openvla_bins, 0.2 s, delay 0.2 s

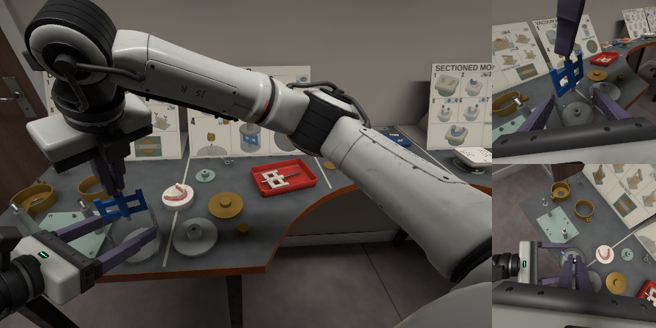R -238 37 409, -31 59 75, 63 -47 62, 7. L -239 127 479, 42 -20 89, 89 28 -36, 95. Base. Head -30 37. Camera 465, 0 -80 -60

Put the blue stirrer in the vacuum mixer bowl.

127 139 136 130 128 128 0 128 128 128 128 128 128 170 128 128 128 128 128
